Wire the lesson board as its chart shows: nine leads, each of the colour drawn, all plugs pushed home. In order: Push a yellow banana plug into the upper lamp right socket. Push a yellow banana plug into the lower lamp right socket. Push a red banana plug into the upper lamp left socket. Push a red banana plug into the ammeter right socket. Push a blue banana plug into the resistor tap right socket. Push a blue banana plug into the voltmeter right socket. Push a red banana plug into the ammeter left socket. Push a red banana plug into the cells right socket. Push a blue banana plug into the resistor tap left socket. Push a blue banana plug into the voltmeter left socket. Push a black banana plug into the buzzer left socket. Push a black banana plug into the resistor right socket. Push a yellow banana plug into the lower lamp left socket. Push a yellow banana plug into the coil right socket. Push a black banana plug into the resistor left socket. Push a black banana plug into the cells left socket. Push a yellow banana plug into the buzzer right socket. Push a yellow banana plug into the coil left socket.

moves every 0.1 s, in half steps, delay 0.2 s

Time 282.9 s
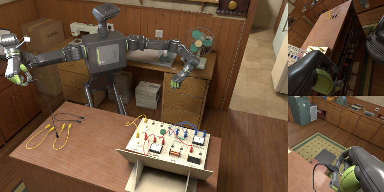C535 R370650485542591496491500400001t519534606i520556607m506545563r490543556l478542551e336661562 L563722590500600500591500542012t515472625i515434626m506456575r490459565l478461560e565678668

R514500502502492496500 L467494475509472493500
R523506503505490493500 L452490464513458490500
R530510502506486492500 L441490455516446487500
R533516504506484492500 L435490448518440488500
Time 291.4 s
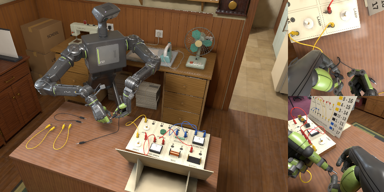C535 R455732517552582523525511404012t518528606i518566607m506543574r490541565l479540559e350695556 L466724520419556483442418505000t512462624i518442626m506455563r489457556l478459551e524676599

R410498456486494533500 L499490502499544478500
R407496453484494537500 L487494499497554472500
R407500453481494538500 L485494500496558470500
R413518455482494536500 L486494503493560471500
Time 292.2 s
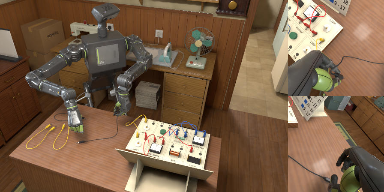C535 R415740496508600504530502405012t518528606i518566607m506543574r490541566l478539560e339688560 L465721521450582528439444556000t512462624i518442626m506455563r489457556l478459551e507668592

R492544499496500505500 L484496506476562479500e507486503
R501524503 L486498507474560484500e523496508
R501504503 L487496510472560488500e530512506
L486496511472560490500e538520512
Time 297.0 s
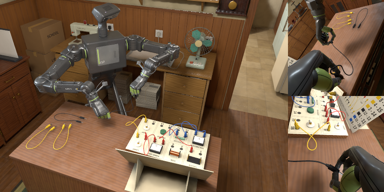C535 R455732531511594533564519426001t518535606i518557607m507545563r490542556l478541551e359692550 L499715565500600499583501555000t512462624i518442626m506455563r489457556l478459551e560675639

R585464570520478494500e583498479 L583486586502540501500
R588462569522476494500e588496484 L581486585500540500500
R588464569521476496500e594496489 L580486587501538498500
R588466569520478498500e596498494 L580488587503538499500
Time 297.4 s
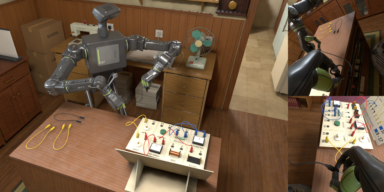C535 R475723547507587549578527443000t518536606i518557608m507545563r490542556l478541551e377692545 L517713584500600499596501528000t512462624i518442626m506455563r489457556l478459551e565674657

R582466566520478498500e596496500 L578486582502538501500
R578466562519480497500 L571486577502536501500
R563472551516484498500 L557488564503530499500
R545480537512488498500 L541492546503522499500
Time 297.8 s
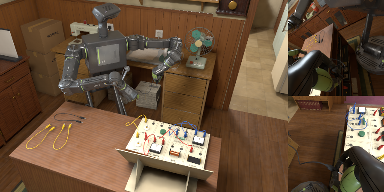C535 R493716562498578563586533462000t518536606i518558608m507545563r490542556l478541551e399691545 L534711602499600499600501501000t512462624i518442626m506455563r489457556l478459551e566674671

R522488520 L520494524
hold
R496498500501500498500
hold
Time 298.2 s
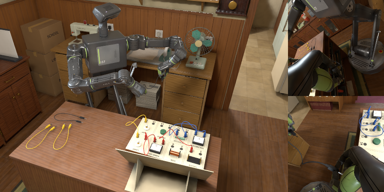C535 R500713568495575566588535468000t518536606i518558608m507545563r490542556l478541551e406690547 L540710608500600500600500491000t512462624i518442626m506455563r489457556l478459551e565674674

hold
Rt500510495i502488493r500501500 L499498502500502500500
hold
R495498502
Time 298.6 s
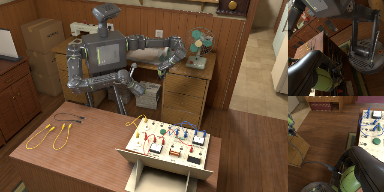C535 R500714568495574567588534468000t518536606i518557608m507545563r490542556l478541551e406691547 L540710608500600500600500490000t512462624i518442626m506455563r489457556l478459551e565674674

hold
R496498500
hold
hold
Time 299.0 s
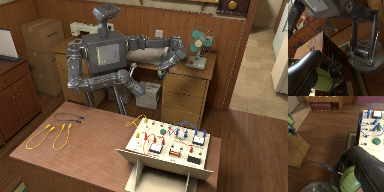C535 R499714568495574567588534468000t518536606i518557608m507545563r490543556l478541551e406691547 L540710608500600500600500490000t512462624i518442626m506455563r489457556l478459551e565674674

B501502497
B503507489
B506514478
B509521467
B512528457
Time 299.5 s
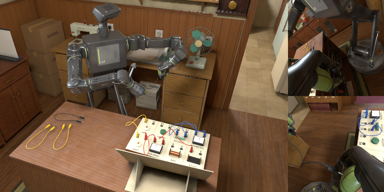C535 R499713565497574567587534465000t518536606i518557608m507545563r490543556l478541551e406691548 L541709604500600500599500487000t512462624i518442626m506455563r489457556l478459551e569674670

B515534447
B518539439
B520543433
B522545429
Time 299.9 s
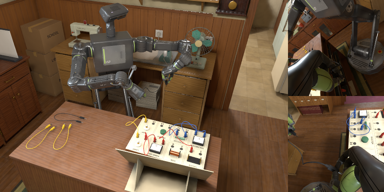C535 R501714556508574566581534452000t518536606i518557608m507545563r490543556l478541551e405691553 L548710588500600500596500471000t512462624i518442626m506455563r489457556l478459551e586674648

B523547425
B524548423
B523548424
B522547426
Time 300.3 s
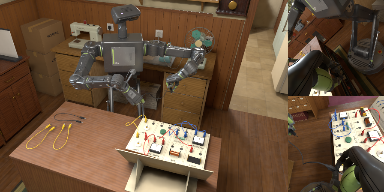C535 R500714542522574563568534435000t518536606i518557608m507545563r490543556l478541551e406691561 L553710562500600500587500450000t512462624i518442626m506455563r489457556l478459551e603674612

B521544430
R497498503500500500500 B519540436
B517536444
Rt500509495i503488491 B514531452
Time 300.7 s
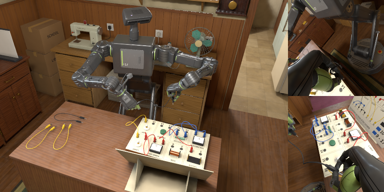C535 R496714529535574557552535422000t518536606i518557608m507545563r490543556l478541551e408691568 L552710537500600500574501433000t512462624i518442626m506455563r489457556l478459551e612674575

B511524462
R498496506 B508518472
B504510484
hold
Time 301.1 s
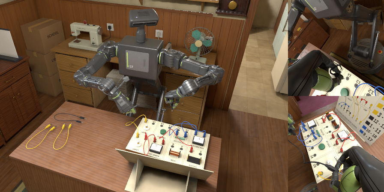C535 R492714522542574552542535416000t518535606i518557608m507545563r490543556l478541551e409691572 L549710523500600500565501424000t512462624i518442626m506455563r489457556l478459551e613674554

hold
hold
hold
hold
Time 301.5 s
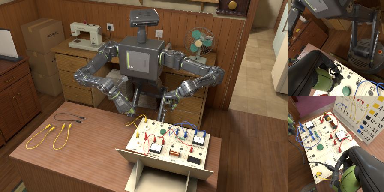C535 R491713522543574551542534416000t518535606i518557607m507545563r490543556l478541551e410691572 L548709523500600500565500424000t512462624i518442626m506455563r489457556l478459551e613674552

R500514500 L502520501500488500500
R497530503 L498544504500474500500
R497536503 L500568504498466499500
R497536501 L501582503498468499500
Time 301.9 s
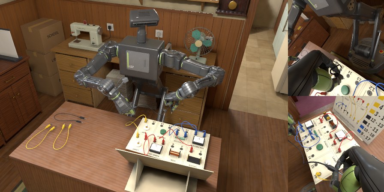C535 R491717522542574552542535416000t518535606i518557607m507545563r490543556l478541551e410692572 L549715522500600501572501430000t512462624i518442626m506455563r489457556l478459551e615675555

R497532501 L501582503500480500500
R499530502 L499574502
R497528501 L499558502
R497524501 L498540504
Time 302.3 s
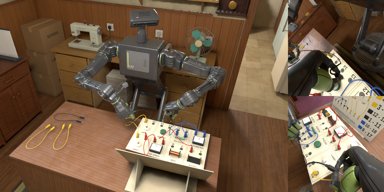C535 R491725521543574552542535416000t518535606i519557607m507545563r490543556l478541551e410697574 L549733522500600501582500442000t512462624i518442626m506455563r489457556l478459551e617678558

R497514503 L498520504
hold
hold
hold
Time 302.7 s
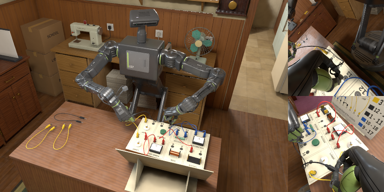C535 R491729521543574552542535416000t518535606i519557607m507545563r490543556l478541551e410698574 L549739523500600500582500442000t512462624i518442626m506455563r489457556l478459551e617679558

R499498502
hold
hold
L497496503
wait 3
L498502504503500499500
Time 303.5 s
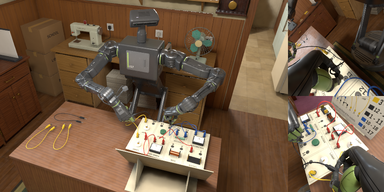C535 R491729521543574552542535416000t518535606i519557607m507545563r490543556l478541551e410698574 L549738523500600500582500442000t512462624i518442626m506455563r489457556l478459551e617679558

L499506502508500497500
L499504502
L498502504
L498502504
Rt500509496 L497504503
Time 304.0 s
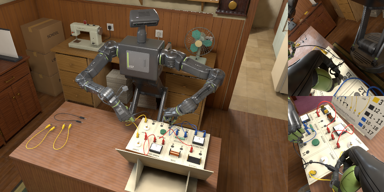C535 R491729521543574552542535416000t518535606i519557607m507545563r490543556l478541551e410698574 L549740523501600504582502442000t512462624i518442626m506455563r489457556l478459551e616680557

L496506500
L496506500
L497506503
L498506504
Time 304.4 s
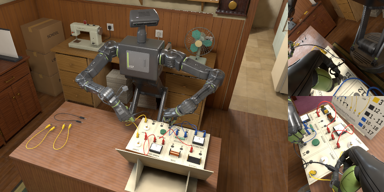C535 R491729521543574552542535416000t518535606i519557607m507545563r490543556l478541551e410698574 L548741523501600504582501442000t512462624i518442626m506455563r489457556l478459551e616681556

hold
hold
hold
L499506502t506476490i503526489
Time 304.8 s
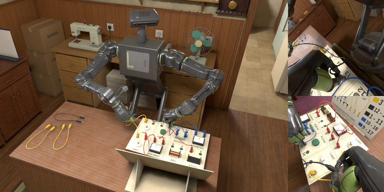C535 R491729521543574552542535416000t518535606i519557607m507545563r490543556l478541551e410698574 L548742523501600504582501442000t511462624i518442626m506455563r489457556l478459551e616681556

L499512502
L499516502
L501518503
L502516501
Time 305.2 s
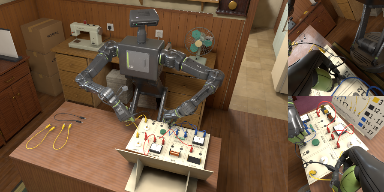C535 R491728521543574552542535416000t518535606i519557607m507545563r490543556l478541551e410698574 L548744523501600504582502442000t511462624i516442626m506455563r489457556l478459551e615682556

L502520501
L502524501e497502497
L502524501e497500497
L502520501
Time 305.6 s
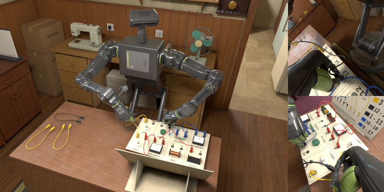C535 R491728521543574552542535416000t518535606i519557607m507545563r490543556l478541551e411698574 L548746523500600504582502442000t511462624i516442626m506455563r489457556l478459551e615682556

L502520501
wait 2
L500510500
L499502502
L499500502t505483493i503518492m500500502r500501502l500501501
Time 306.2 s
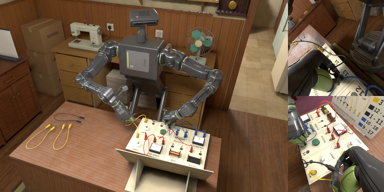C535 R491728522543574552542534416000t518535606i519557607m507545563r490543556l478541551e411698574 L548746523500600504582502442000t511462624i516442626m506455563r489457556l478459551e615681556

L499498502t504497498i501504497m500501504r501503504l501501503
Lt504507500i500494499m500501509r500501506l501502507
L499496502t503508501i499493500m500501505r500501504l501501504
Rt500509497i503487490 Lt503508501i499493500m500500503r500500502
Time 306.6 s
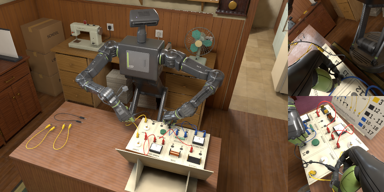C535 R491729521543574552542535416000t518535606i519557607m507545563r490543556l478541551e410698574 L548746523501600504582502442001t512464624i516441625m507456566r490459559l478460553e615681556

L498492504m500500504r500500502l500500502
L497468503t500502500i500499500r500500502
L497440503m499500504r500500502
L492414503496506498500r500500502l500500502
